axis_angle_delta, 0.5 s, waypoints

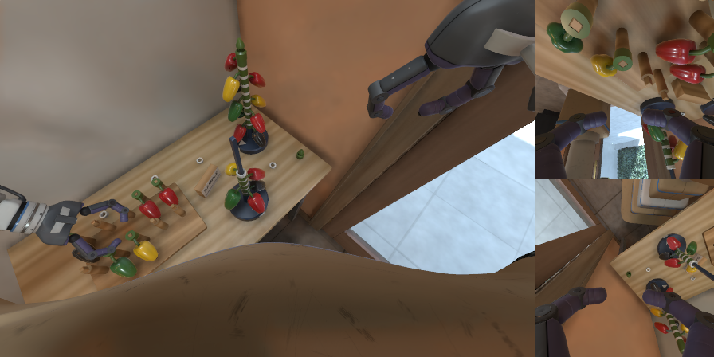R 265 -198 1238, 16 1 -99, -4 100 0, 39, tips 0 -28 130, 0 28 130. L 201 355 938, -2 -58 -81, 100 -5 1, 39, tips 0 28 130, 0 -28 131. Base. Camera 77 -2 1437, 45 -3 -89, -6 -100 0

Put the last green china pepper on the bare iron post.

right position: 0.0 0.0 0.0; gripper: 4.0; index: 0.0 0.0 0.0
left position: -3.7 8.5 -3.0; rotation: -0.09 0.12 -0.99 4.2; gripper: 3.9; thumb: 0.0 0.1 0.0; index: 0.0 -0.1 0.0
base: 0.0 0.0 0.0
